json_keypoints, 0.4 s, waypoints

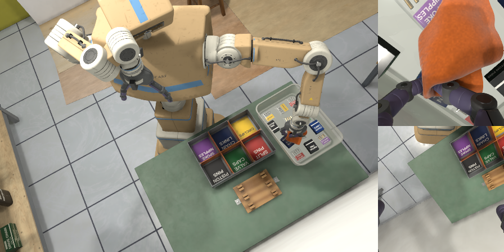R 253 45 618, 9 0 -100, 0 100 0, 126, tips 0 -74 146, 0 74 147. L 143 575 47, 1 1 -100, 19 98 1, 1, tips 0 -3 144, 0 -21 145. Base. Camera 658 331 1440, -36 -16 -92, -10 99 -13
{"right": {"points": [241.9, 44.9, 737.5, 253.3, -28.4, 618.1, 253.4, 117.7, 617.9], "thumb": [0.0, -74.4, 146.1], "index": [0.0, 73.6, 146.7]}, "left": {"points": [142.0, 573.8, 166.9, 144.7, 585.6, 47.0, 140.6, 564.6, 46.7], "thumb": [0.0, -2.5, 144.3], "index": [0.0, -20.5, 145.3]}, "base": [0.0, 0.0, 0.000]}

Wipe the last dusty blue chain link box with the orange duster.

{"right": {"points": [242.4, 44.3, 737.4, 253.7, -28.9, 618.0, 253.9, 117.2, 617.9]}, "left": {"points": [155.8, 555.9, 166.4, 158.2, 566.9, 46.5, 154.4, 547.2, 46.3], "thumb": [0.0, -27.7, 126.0], "index": [0.0, 20.4, 121.5]}, "base": [0.0, 0.2, 0.000]}
